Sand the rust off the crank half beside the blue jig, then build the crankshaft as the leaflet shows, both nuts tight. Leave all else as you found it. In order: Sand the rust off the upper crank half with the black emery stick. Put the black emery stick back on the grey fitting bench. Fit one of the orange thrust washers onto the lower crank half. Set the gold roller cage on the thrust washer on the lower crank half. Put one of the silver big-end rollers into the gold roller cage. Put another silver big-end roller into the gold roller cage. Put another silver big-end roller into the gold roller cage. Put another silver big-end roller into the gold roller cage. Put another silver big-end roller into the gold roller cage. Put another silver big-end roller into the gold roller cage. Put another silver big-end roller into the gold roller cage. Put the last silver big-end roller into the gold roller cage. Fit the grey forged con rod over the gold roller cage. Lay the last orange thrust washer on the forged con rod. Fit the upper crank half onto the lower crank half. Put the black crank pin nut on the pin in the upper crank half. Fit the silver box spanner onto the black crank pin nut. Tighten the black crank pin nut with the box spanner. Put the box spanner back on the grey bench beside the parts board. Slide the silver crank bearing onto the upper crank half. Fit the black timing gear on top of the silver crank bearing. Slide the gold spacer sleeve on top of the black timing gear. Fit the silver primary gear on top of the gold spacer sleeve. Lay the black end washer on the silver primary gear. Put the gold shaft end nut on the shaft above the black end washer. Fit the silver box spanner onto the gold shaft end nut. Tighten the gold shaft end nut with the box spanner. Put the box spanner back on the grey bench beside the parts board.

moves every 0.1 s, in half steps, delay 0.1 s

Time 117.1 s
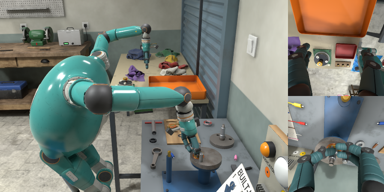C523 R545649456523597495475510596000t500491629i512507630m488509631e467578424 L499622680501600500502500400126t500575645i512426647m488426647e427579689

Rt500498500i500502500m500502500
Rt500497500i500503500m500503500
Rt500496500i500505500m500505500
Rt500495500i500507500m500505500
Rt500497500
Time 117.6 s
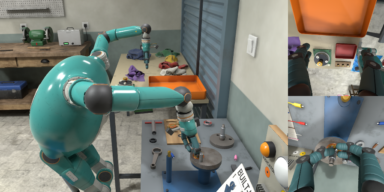C523 R545649456523597495475510596005t500488629i512509630m488511631e467578424 L499622680501600500502500400126t500575645i512426647m488426647e427579689

hold
hold
hold
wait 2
R500496500
R498492500500502500500
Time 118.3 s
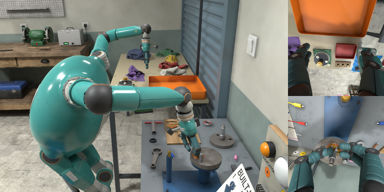C523 R545649456523597495475510596013t500485629i512515631m488515631e467578424 L499622680501600500502500400126t500575645i512426647m488426647e427579689

R494496500498508502500
R490502497494512504500
R492508493494510502500
R497510490498504500500
R495508488
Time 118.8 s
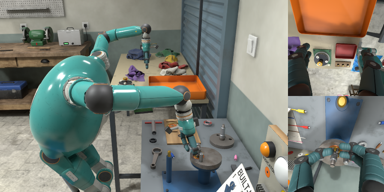C523 R543649455521597491482513597013t500485629i512515631m488515631e468578424 L499622680501600500502500400126t500575645i512426647m488426647e427579689

R495504488
R497502490
R499500490
R499500488m500499499
R499500488
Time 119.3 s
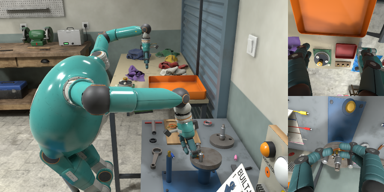C523 R542650452521597491482513597013t500485629i512515631m488515631e466578423 L499622680501600500502500400126t500575645i512426647m488426647e427579689

R498496496
R498490502
R498476504
R500462502
R500440500
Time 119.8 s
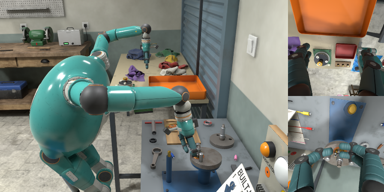C523 R542646452521597491482513597012t500485629i512515631m488514630e464578422 L499622680501600500502500400126t500575645i512426647m488426647e427579689

R500430500
R500452500
R500484500
hold
hold
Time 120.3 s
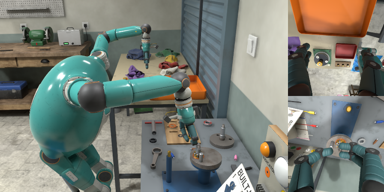C523 R542635451521597491482513597012t500485629i512515631m488514630e463576423 L499622680501600500502500400126t500575645i512426647m488426647e427579689

R506494529500500502500e517490511
R512492557502500502500e536484523
R518500584502498504500
R521516600502498504500
R520528606502498506500
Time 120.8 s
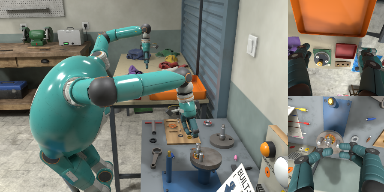C523 R545635465519598492481512597012t500485629i512515631m488514630e470573427 L499622680501600500502500400126t500575645i512426647m488426647e427579689

R520534606504498506500
R520540604504498506500
R521542602504498506500e569502565
R523542600504498506500
R521544600504498506500
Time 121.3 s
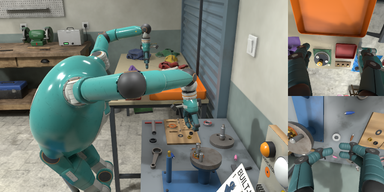C523 R550644493513599494479508597012t500485629i512515631m488514630e490574442 L499621680501600500502500400126t500575645i512426647m488426647e427579689

R521548600505496508500
R521544600503496508500
R521546600504498506500
R521546600504498506500
R521546600504498506500
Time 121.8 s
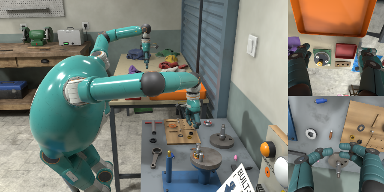C523 R556657521505600498476504597012t500485629i512515631m488514630e506581463 L499622680501600501502500400126t500575645i512426647m488426647e427579689

R519544600504498504500
R519542600504498504500
R519538598502498504500
R516530581502498502500
R512518559
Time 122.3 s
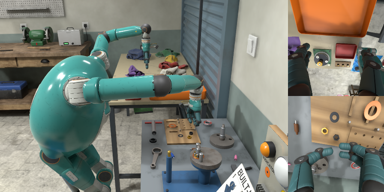C523 R561669548500600500474500597012t500485629i512515631m488514630e514592489 L499622680501600501502500400126t500575645i512426647m488426647e427579689

R508508531
R501504510500500500500
hold
R500500498
hold
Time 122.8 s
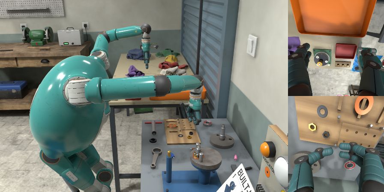C523 R562670554500600500474500596012t500485629i512515631m488514630e515596499 L499622680501600500502500400126t500575645i512426647m488426647e427579689

hold
hold
R502498500
hold
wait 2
R500516500
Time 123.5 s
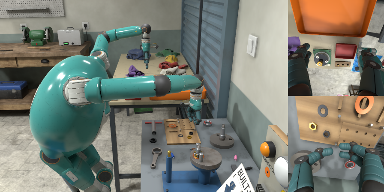C523 R563670553500600500474500596012t500485629i512515631m488514630e515596498 L499622680501600500502500400126t500575645i512426647m488426647e427579689

R502532500
R502538498
R502534498
R500530500
R500524502
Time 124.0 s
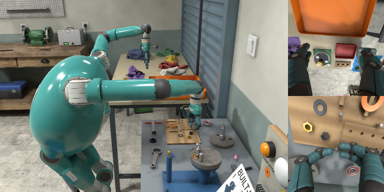C523 R563678553500600500474500597012t500485629i512515631m488514630e515600500 L499622680501600500502500400126t500575645i512426647m488426647e427579689

R500518500
R500514500
hold
hold
hold
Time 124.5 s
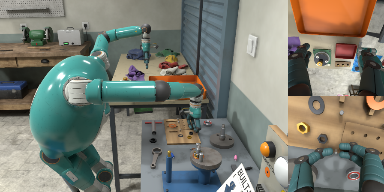C523 R563682553500600500474500596012t500485629i512515630m488514630e514603500 L499622680501600500502500400126t500575645i512426647m488426647e427579689

hold
R498500500
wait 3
Rt500505500i500495500m500495500
hold
Ri500495500
Rt500503500i500495500m500495500
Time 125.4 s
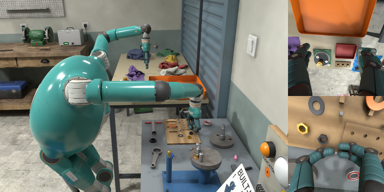C523 R563682553500600500474500596006t500488629i512512631m488511630e514603500 L499622680501600500502500400126t500575645i512426647m488426647e427579689

Rt500503500i500495500m500495500
Rt500503500i500495500m500495500
Rt500499499i500500499m500500499
hold
Ri500502500
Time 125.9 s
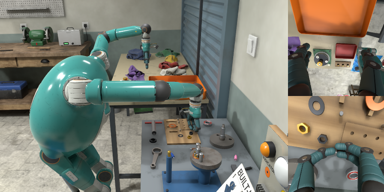C523 R563681553500600500474500596000t500490630i512506630m488508631e514603500 L499622680501600500502500400126t500575645i512426647m488426647e427579689

Rt500502500i500500501m500499500
Rt500502500i500499500
hold
Rm500498500
hold
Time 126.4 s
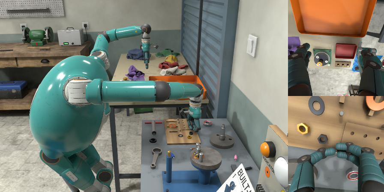C523 R563682553500600500474500596000t500490629i512507630m488509631e514603500 L499622680501600500502500400126t500575645i512426647m488426647e427579689

hold
R498500500
hold
hold
hold
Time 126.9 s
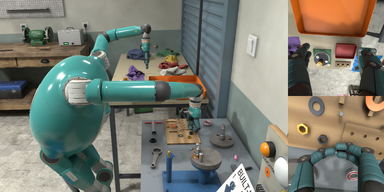C523 R562682553500600500474500596000t500490629i512507630m488508631e514602500 L499622680501600500502500400126t500575645i512426647m488426647e427579689

R500486498
R497470488
R491450457500500498500e502450446
R485436427498500496500
R483432406
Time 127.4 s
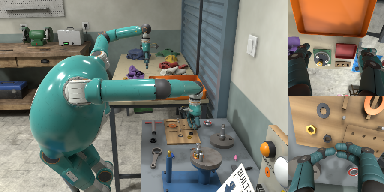C523 R562676549500600500474500596000t500490629i512507630m488508631e515597494 L499622680501600500502500400126t500575645i512426647m488426647e427579689

R479436402498500498500
R479440402498502496500
R479444400498502496500
R479446398498500496500
R479446398496500496500
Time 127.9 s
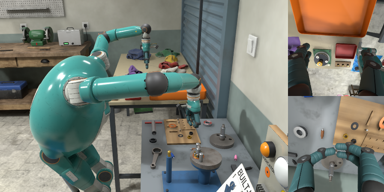C523 R556658523505600499475502597000t500490629i512507630m488508631e508582467 L499622680501600500502500400126t500575645i512426647m488426647e427579689

R479448398496502496500
R480452396498502496500
R480454394498500496500
R480456394496500496500e435480433
R478460394496500496500e432484439
